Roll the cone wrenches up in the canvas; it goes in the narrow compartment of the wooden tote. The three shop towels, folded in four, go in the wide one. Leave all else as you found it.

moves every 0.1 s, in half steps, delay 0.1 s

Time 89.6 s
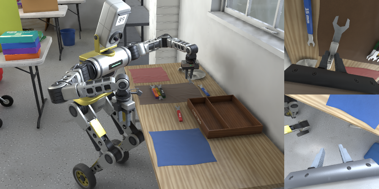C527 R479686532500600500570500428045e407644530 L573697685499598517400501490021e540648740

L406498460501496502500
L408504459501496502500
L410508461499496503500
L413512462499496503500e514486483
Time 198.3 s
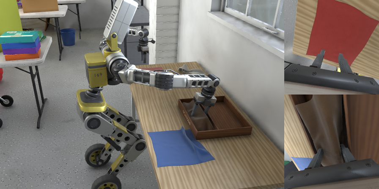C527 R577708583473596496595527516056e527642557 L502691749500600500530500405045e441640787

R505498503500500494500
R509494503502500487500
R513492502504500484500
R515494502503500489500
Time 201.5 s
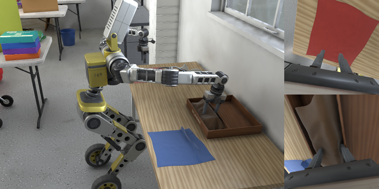C527 R593706586483598497597517516056e534641566 L502691749500600500530500405045e441640787

R498468501501500496500
R494466502501500496500
R490460503502500493500e482478483
R487452506501500489500
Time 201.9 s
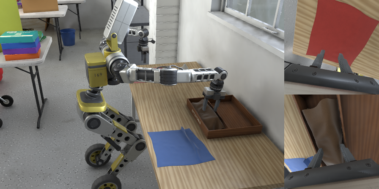C527 R592698586487599498598513517056e532638563 L502691749500600500530500405045e441640787

R483448507500500487500
R483446507502500487500
R483446507502500487500
R483448507503500489500
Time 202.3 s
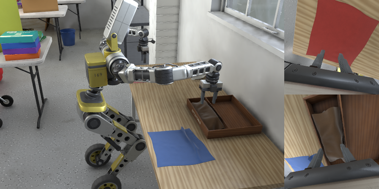C527 R589687588497600499599503517056e525635557 L502691749500600500530500405045e441640787

R491468505502500493500
hold
R500500500
hold
R497500503500498500497 L506500500
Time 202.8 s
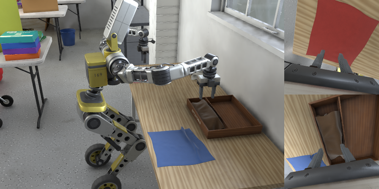C527 R587682588500600500599500517056e524634555 L502691749500600500530500405045e441640787

R483500514500486500497 L535498498499502498500
R470500526500476500500 L566494496501504496500
R464502532500470500500 L582494496501504496500
R462502533500468500500 L585494497501504496500
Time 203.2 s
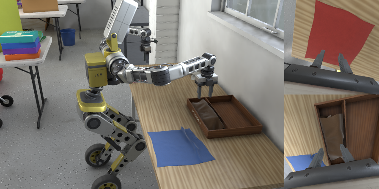C527 R583682592500600500596500528053e522635553 L511690748502600501528500404045e451636785

R462500533500468500500 L583494497502504493500e563474481
R462498533501470502496 L585492497502504493500
R462500533501470502500 L585492497502504493500
R462500533500468500500e492492496 L582494496500504494500
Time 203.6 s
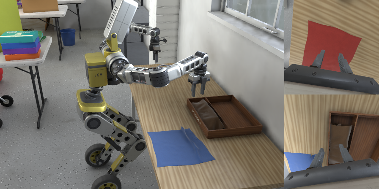C527 R575682599500600500587500550049e520635552 L529689747505600501526500403045e465632780

R460500533500468500500e495494497 L582494496500504494500
R460500533501470502496e497498499 L583494497502504493497
R462502533501470502500 L585494497502504493500
R462500533500468500500 L584494495502504493500
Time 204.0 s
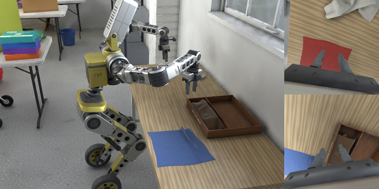C527 R567683606500600500573500568045e520634552 L547688747509600502523500403042e478631774

R462500533500468500500 L582492496502504493500
R462500533501470502497 L583492497502504493500e557498455
R462500533501470502500 L583494497501504496500
R462500533500468500500 L585494497501504496500
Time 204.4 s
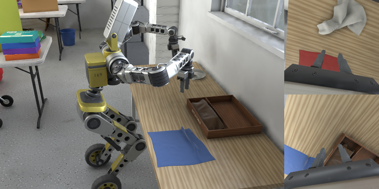C527 R558682613500600500555500583042e520633553 L565686746513599502520500402042e490631764

R462500533500468500500 L584494495502504493500
R463500530501472502500 L579494497502504493500
R477500520501482502500 L547496498
R492500507500494500497 L517498501
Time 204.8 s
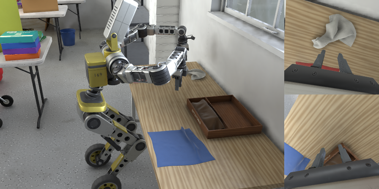C527 R551683620500600500536500593042e522632554 L582685745517599502517500401042e502635752

L503498501
L500500500
hold
hold
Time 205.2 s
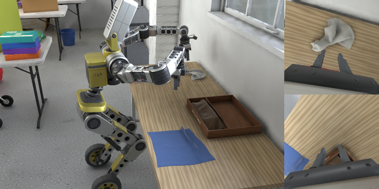C527 R550683620500600500535500594039e522632554 L583685745517599503517500401042e502635752

hold
R518504536505488496500 L490500514501504502500
R533510572508476491500e536476548 L481500527501506504497
R538514589507472489500 L477500534500506506500
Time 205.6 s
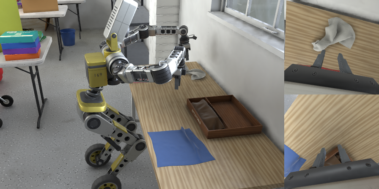C527 R554684627503600503527497596039e526630559 L581685747516599503515500401039e500635754

R537512587509474489497 L476500532500506508500
R537512587509472489500 L476500530500506506500
R539514586509472487500 L476500530500506506500e488494516
R538512589509472487500 L476500532498506507500e490496514
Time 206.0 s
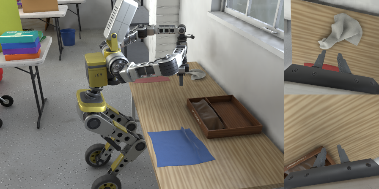C527 R562686646510599509506490599036e534628572 L576685754511599502510501401039e498635757

R537512587509472487500 L478498532498506507500e491498511
R537514587507474487500 L476502532500506506500
R539514586506474486497 L476500530500506506500
R539512586505474484500 L476500530500506506500
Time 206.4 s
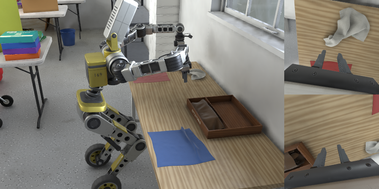C527 R570689665516597517486486598033e541629586 L571685761507600501505501400039e495635760

R537512585505474484500 L478500530500506506500
R536514583504474484500e515508569 L479500527500506506500
R535516581504474484500e512512567 L482500524500506506497
R535518579504476484500e509516564 L486502521499504504497
